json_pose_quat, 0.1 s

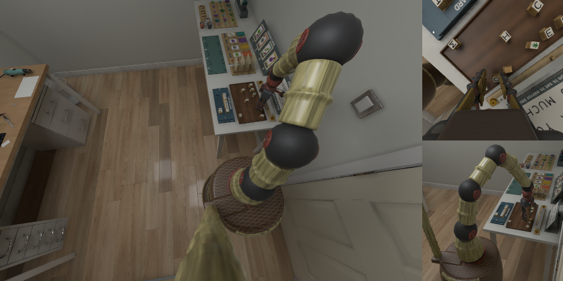R 501 -284 74, 1 0 -100, 72 -69 0, 31. Base. Camera 32 173 869, 36 -9 -93, -25 -97 0
{"arm": {"position": [0.501, -0.284, 0.074], "rotation": [0.001, -0.919, -0.394, -0.005], "gripper": 0.031}, "base": [0.000, 0.000, 0.000]}

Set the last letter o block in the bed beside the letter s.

{"arm": {"position": [0.497, -0.301, 0.066], "rotation": [-0.002, -0.905, -0.426, -0.002]}}
